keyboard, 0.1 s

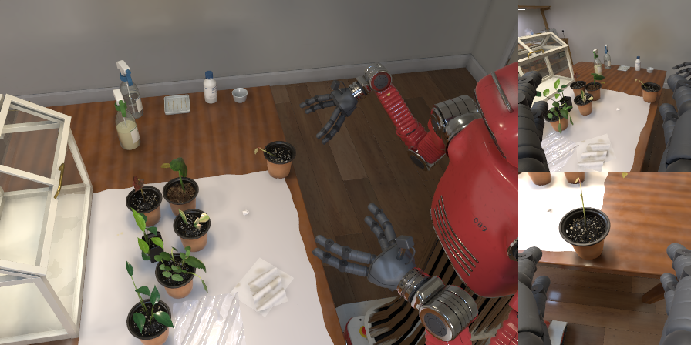R 180 1006 1155, -78 58 -22, -29 -2 96, 126, tips 18 -74 147, 18 74 147, -18 74 147, -18 -74 147. L 179 775 564, -62 7 78, 78 11 61, 126, tips 18 74 147, 18 -74 147, -18 -74 147, -18 74 147. Camera 1158, 0 73 68, 100 0 0

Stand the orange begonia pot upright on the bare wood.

R> f14 s7 l1
